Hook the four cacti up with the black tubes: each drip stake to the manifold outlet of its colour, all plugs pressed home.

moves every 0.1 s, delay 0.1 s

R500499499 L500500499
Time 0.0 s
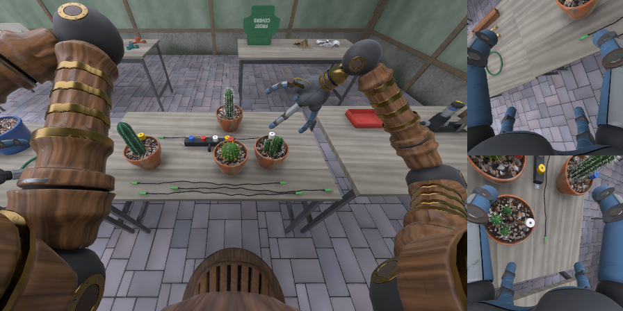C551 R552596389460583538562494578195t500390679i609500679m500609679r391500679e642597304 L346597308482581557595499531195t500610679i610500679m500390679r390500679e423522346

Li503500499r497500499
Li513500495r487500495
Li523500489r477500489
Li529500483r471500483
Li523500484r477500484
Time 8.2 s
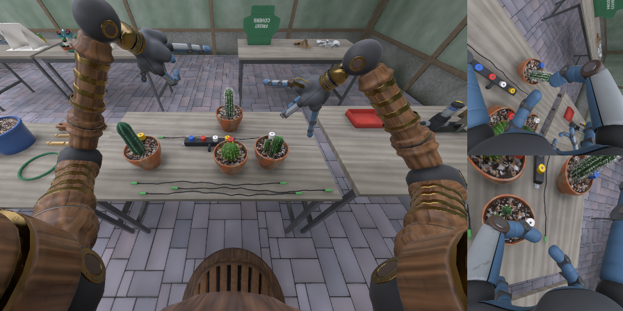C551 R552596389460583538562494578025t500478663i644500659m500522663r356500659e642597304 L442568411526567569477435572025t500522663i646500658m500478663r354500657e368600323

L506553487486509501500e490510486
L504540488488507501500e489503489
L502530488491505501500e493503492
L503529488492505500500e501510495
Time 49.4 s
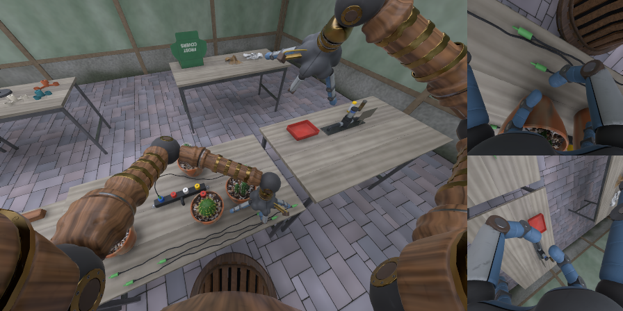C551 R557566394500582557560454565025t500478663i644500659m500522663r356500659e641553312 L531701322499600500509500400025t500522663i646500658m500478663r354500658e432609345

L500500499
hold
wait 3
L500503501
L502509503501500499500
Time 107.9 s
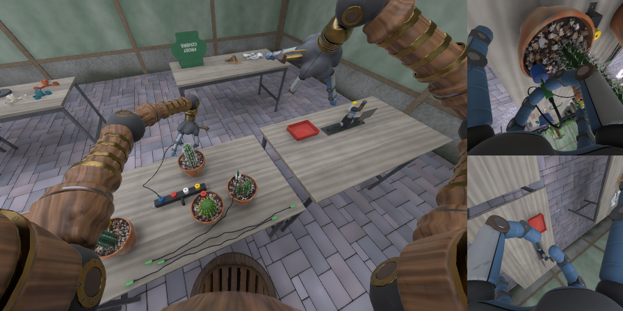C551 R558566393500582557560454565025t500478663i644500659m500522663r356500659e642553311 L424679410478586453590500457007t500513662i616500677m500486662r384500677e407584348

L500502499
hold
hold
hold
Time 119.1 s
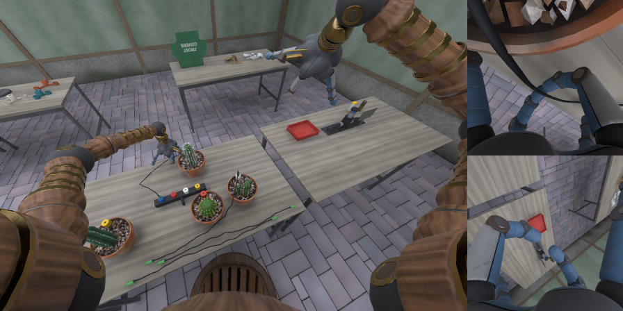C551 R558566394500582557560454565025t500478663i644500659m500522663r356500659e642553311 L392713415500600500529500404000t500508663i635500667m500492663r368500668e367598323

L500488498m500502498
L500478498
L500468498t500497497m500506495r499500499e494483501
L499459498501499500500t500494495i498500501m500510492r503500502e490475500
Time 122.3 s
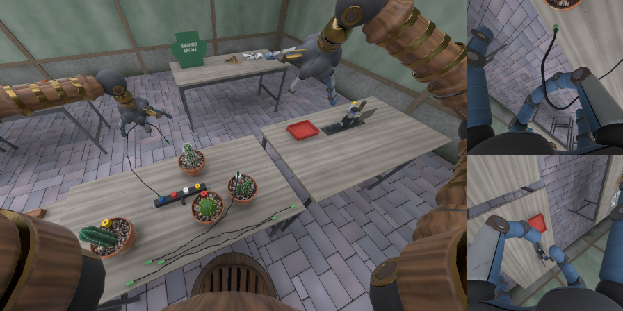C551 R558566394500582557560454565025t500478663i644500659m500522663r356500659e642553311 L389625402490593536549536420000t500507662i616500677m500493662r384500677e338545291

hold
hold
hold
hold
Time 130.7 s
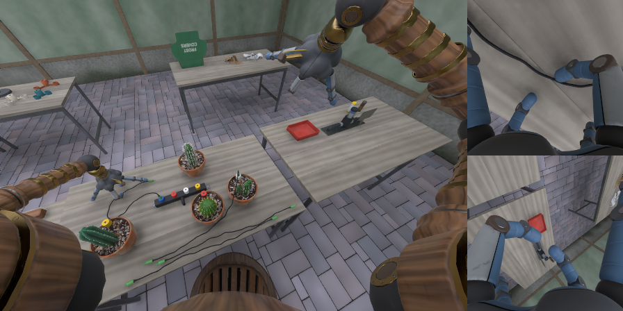C551 R558566394500582557560454565025t500478663i644500659m500522663r356500659e642553312 L326717359501600500544500410051t500535665i644500659m500464666r354500657e333594268

L501498499
hold
hold
L501498499
L501494499
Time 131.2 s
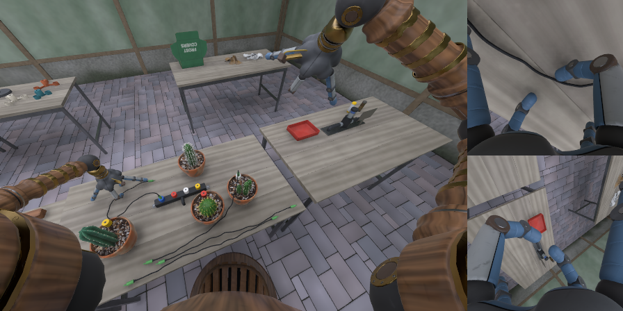C551 R558566394500582557560454565025t500478663i644500659m500522663r356500659e642553312 L326717359500600500544500410052t500536666i644500659m500464666r354500657e333594268

L501490499
L501486499e498490503
L501485499
L500489500
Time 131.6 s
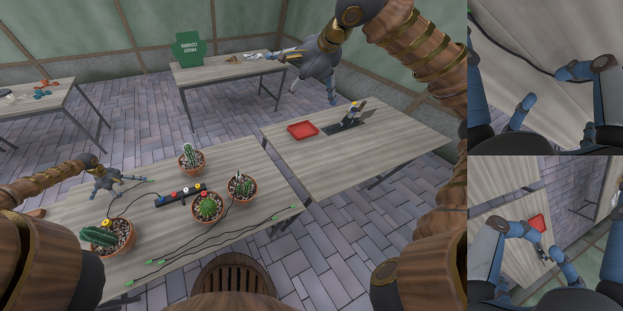C551 R558566394500582557560454565025t500478663i644500659m500522663r356500659e642553312 L326713359500600500544500410052t500536666i644500659m500464666r354500658e332591268

hold
L501499499
hold
L501498499t500497497i502500498m500503497
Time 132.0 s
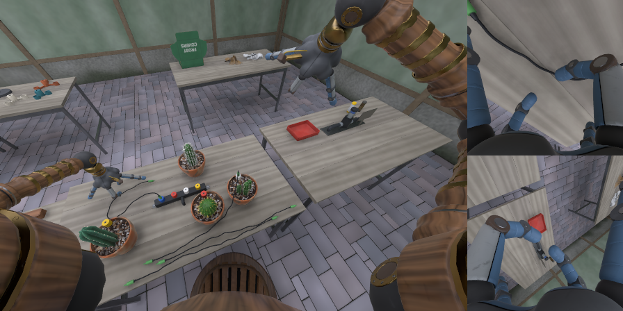C551 R558567394500582557560454565025t500478663i644500659m500522663r356500659e642553312 L325712359500600500544500410052t500536666i644500659m500464666r354500658e331590267

L501492499t500491497m500508497
L502485500500501501500t500488498m500512498
L508477503501502502500t500491499m500507499
L516471508503504503500m500506500
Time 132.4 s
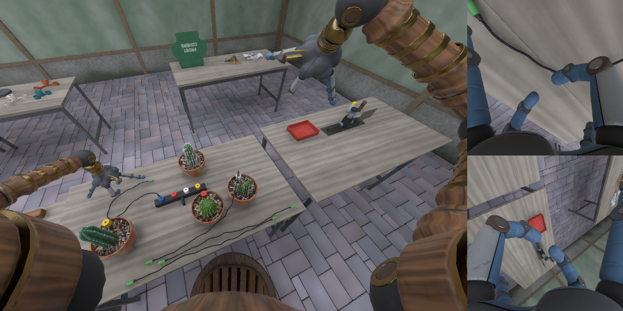C551 R558566394500582557560454565025t500478663i644500659m500522663r356500659e643553312 L327706360499600501543501410031t500525663i643500660m500474663r354500658e331587266

L529471516506507505500m500504500e497480504
L542475522506510505500t500498500m500501499e500483513
L551478525503511503500t500496499i501500499m500503498r502500502e504488523
L554480524500510501500t500499500i503500497m500501500r500499500e507491530
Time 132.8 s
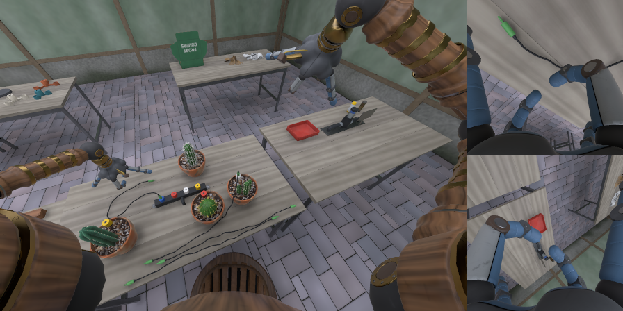C551 R558566394500582557560454565025t500478663i644500659m500522663r356500659e642553312 L343695369493599509530510405025t500522662i643500660m500477662r354500658e330579271

L549486519496510498500t500500499i502500498m500503499r501500501e510496535
L540495513493511495500t500501501i504500496m500500501r500500499e512502535
L526508507494509495500i505500496
L515519503496505497500r498500498
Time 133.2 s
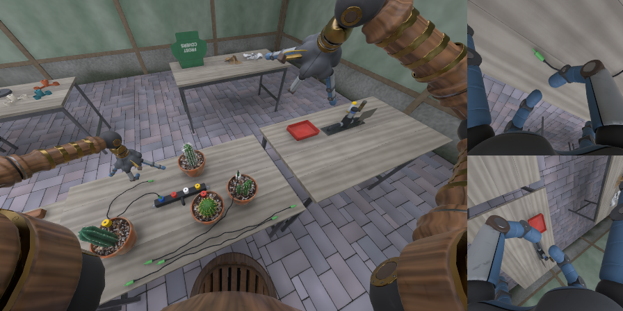C551 R558567394500582557560454565025t500478663i644500659m500522663r356500659e642553311 L360694375498600502516502401024t500522663i643500660m500478663r357500661e334579283

L507522500i503500497r497500497
L502517499500501500500r497500497
L501509499500501500500r495500496
hold
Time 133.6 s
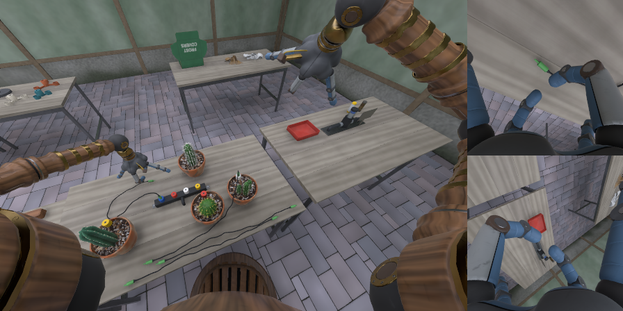C551 R558566394500582557560454565025t500478663i644500659m500522663r356500659e642553311 L362701376500600500513500401024t500522663i646500657m500478663r359500662e336585286

Lr495500496
Lr496500496
L500500499r498500498
L502503499
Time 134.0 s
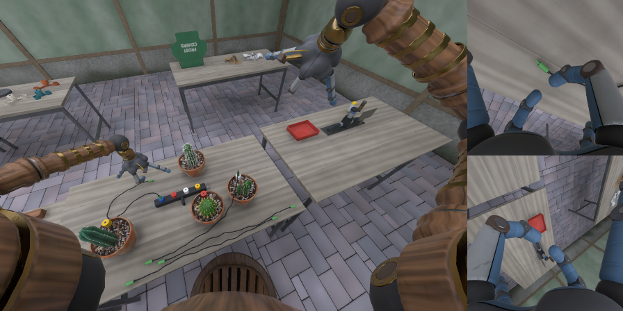C551 R558566394500582557560454565025t500478663i644500659m500522663r356500659e642553312 L362701376500600500513500401024t500522663i646500657m500478663r354500658e336585286

L504509500
L504518500e506512507
L504527500501499500500e508516509
L504530500
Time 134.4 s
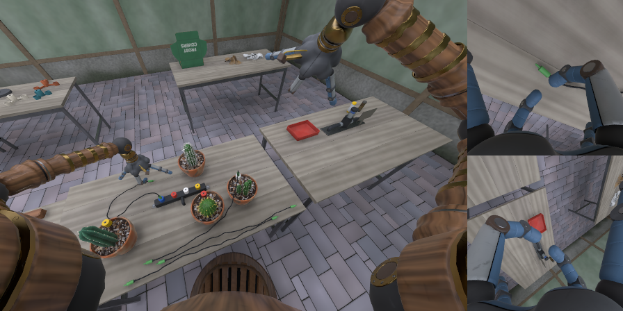C551 R558566394500582557560454565025t500478663i644500659m500522663r356500659e642553312 L363709376500600500514500401024t500522663i646500657m500478663r354500657e338589287

L503530500
L501523499
L501514499
L501507499
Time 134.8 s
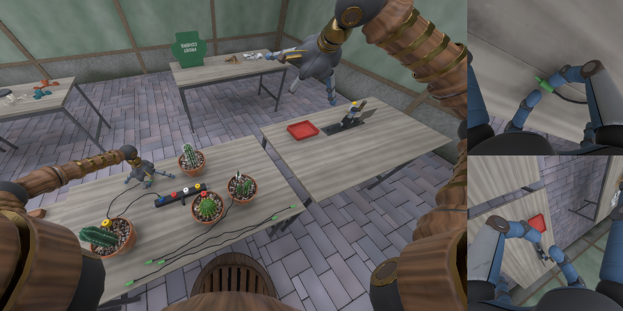C551 R558567394500582557560454565025t500478663i644500659m500522663r356500659e642553311 L364720377500600500514500401024t500522663i646500657m500478663r354500657e341597289

L501503499
hold
hold
Lt500501500
hold
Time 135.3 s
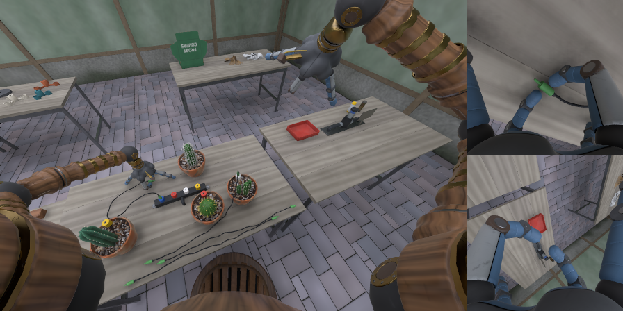C551 R558567394500582557560454565025t500478663i644500659m500522663r356500659e642553312 L364721377500600500514500401024t500522662i646500657m500478663r354500657e341597289

Lt500498500m500503500
L501500499t500496500m500505500
hold
Lt500496501m500504501
Lt500496501m500504501
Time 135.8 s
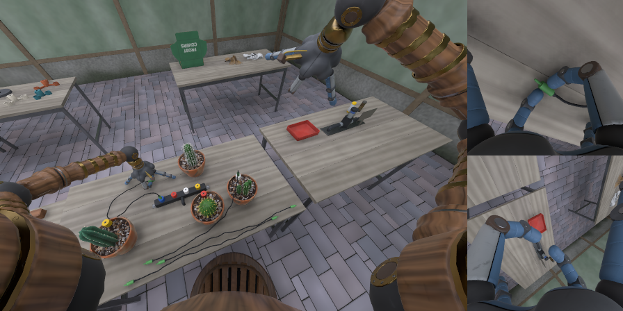C551 R558567394500582557560454565025t500478663i644500659m500522663r356500659e642553312 L364721377500600500514501401015t500518662i646500657m500483662r354500657e341597289

L500500499t500496501m500504501
Lt500499500m500502499r501500501
Lt500497497i495500504m500506495r505500504
Lt500494495i493500506m500510492r507500506
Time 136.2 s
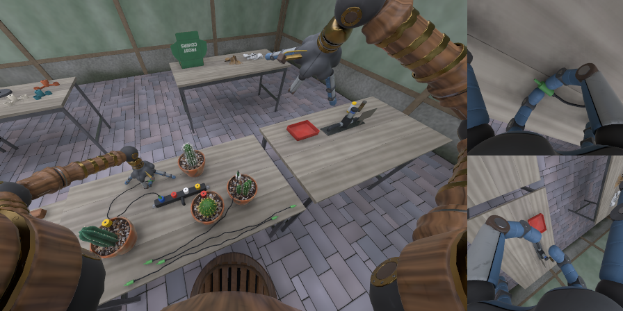C551 R558567394500582557560454565025t500478663i644500659m500522663r356500659e642553312 L363721377500600500514501401010t500515662i645500658m500485662r355500658e341597289

Lt500494495i492500506m500510492r508500506
Lt500494496i492500506m500510493r508500506
Li492500506r508500506
Li492500506m499509494r508500506
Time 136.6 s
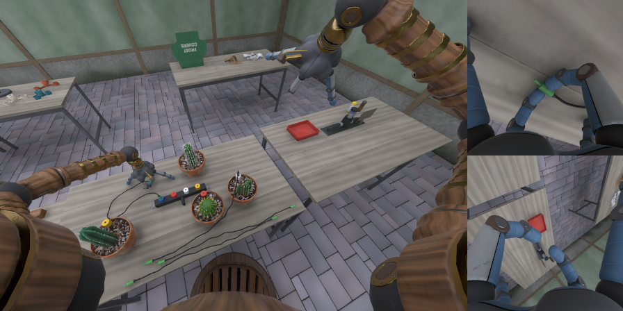C551 R558567394500582557560454565025t500478663i644500659m500522663r356500659e642553312 L363721377500600500514500401008t500514662i639500663m500487661r361500663e341597289

Li492500506r508500506
hold
Li492500505m500509495r508500505
hold
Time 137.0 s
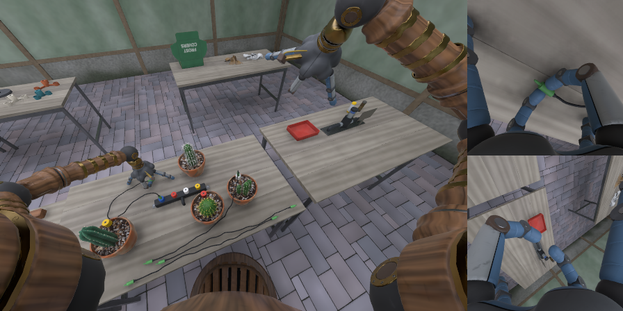C551 R558567394500582557560454565025t500478663i644500659m500522663r356500659e642553312 L363721377500600501514501401008t500514662i637500665m500487661r364500665e341597289

hold
L501499498t500493495i492500505m500509494r508500505
L501495498
L501487499i492500505r508500505e498491503
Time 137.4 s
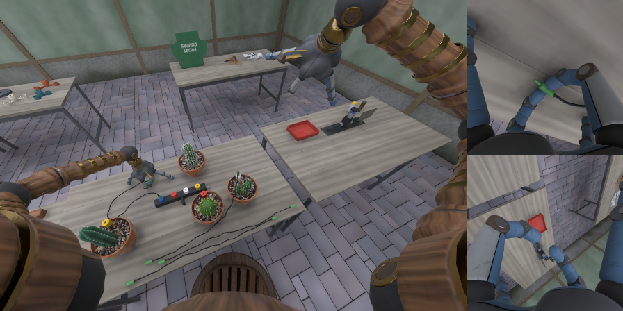C551 R558567394500582557560454565025t500478663i644500659m500522663r356500659e642553312 L364720377500600500514501401008t500514662i632500668m500487661r368500668e341597289

L501478499i492500505r508500505e496485502
L502463500501499500500i492500505r508500505e493479498
L504450500502498501500i492500504r509500505e490472494
L509443502506496502500i492500504r509500504e489468492
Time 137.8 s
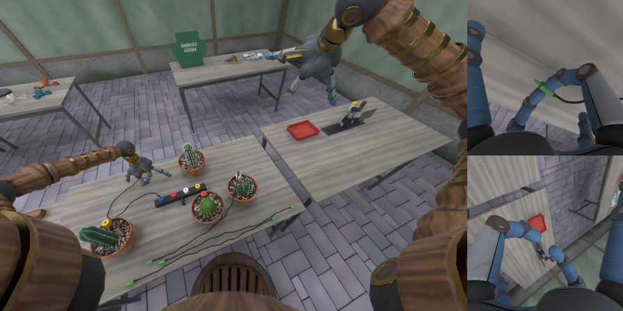C551 R558566394500582557560454565025t500478663i644500659m500522663r356500659e642553311 L364705377499600502515503401008t500514662i622500674m500487661r378500674e337587286

L515442505510493503500i493500503e489468488
L522447509516490504500
L529455512520488505500
L535461516522488504500
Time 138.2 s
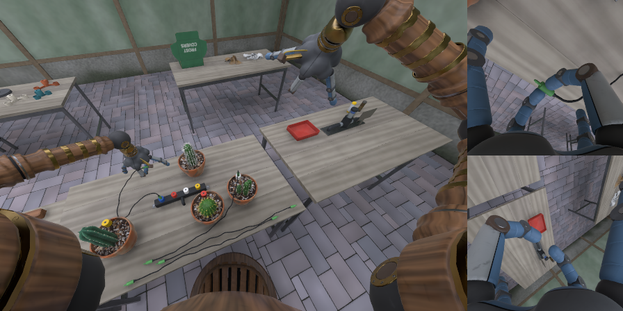C551 R558566394500582557560454565025t500478663i644500659m500522663r356500659e642553312 L373683382491597524528525407008t500514662i616500676m500487661r384500676e332576280

L538464519522489503500
L542465523518491500500e506514511
L545464526512494498500e510508524
L546463526503495495500e515496538
